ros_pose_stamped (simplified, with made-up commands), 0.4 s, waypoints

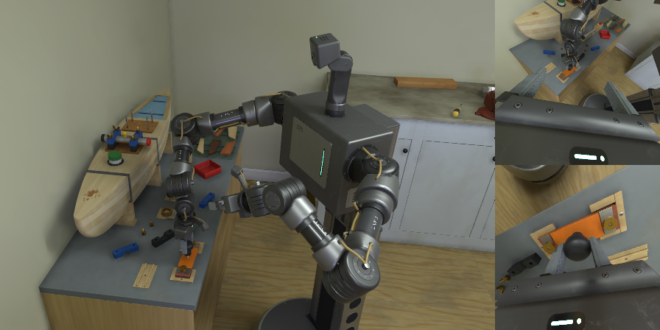R 486 -225 79, 0 0 -100, 71 71 0, 44. L 457 85 488, 0 -82 -57, -100 1 -3, 110. Base. Camera 938 1053 1273, -41 -75 -52, -89 46 4
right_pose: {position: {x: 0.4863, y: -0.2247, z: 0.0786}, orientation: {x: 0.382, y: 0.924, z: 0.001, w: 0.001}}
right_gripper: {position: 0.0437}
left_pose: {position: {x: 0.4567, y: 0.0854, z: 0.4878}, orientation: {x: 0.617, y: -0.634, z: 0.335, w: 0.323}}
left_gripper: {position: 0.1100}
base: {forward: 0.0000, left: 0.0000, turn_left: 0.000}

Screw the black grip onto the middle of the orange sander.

right_pose: {position: {x: 0.4860, y: -0.2253, z: 0.0683}, orientation: {x: 0.382, y: 0.924, z: 0.000, w: 0.001}}
right_gripper: {position: 0.0341}
left_pose: {position: {x: 0.4567, y: 0.0855, z: 0.4877}, orientation: {x: 0.618, y: -0.634, z: 0.335, w: 0.323}}
base: {forward: 0.0001, left: 0.0000, turn_left: 0.000}
